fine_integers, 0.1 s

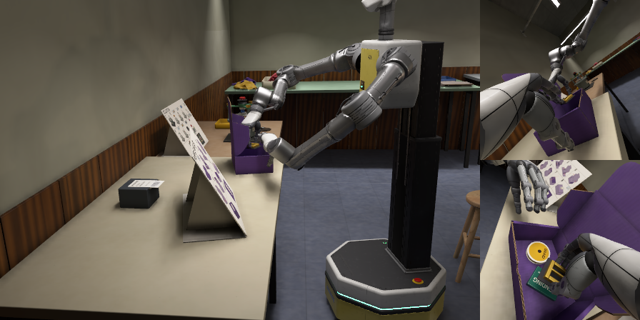R 638 -67 878, -1 0 -100, 70 71 -1, 39, tips 14 21 134, 24 76 136, 6 76 136, -11 76 131. L 592 121 882, 11 -70 -71, -11 70 -71, 98, tips 9 6 134, 25 -108 135, 7 -108 136, -11 -109 131. Base. Camera 846 1962 1385, -7 -96 -28, -100 8 -3
63838,-6660,87791,-11948,-28985,88,3913,1369,2081,13405,2380,7584,13574,601,7645,13555,-1102,7574,13116,59208,12118,88241,-2228,28379,-11759,9764,937,578,13388,2502,-10830,13514,674,-10781,13551,-1098,-10852,13145,0,0,0

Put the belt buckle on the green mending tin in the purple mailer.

63771,-6785,87865,-11988,-29003,13,2440,1170,3887,13006,2378,6606,13349,599,7214,13433,-1091,7313,13052,59998,11724,87792,-220,28895,-12235,9759,905,563,13388,2493,-10755,13580,669,-10769,13547,-1095,-10863,13137,-2,-5,1
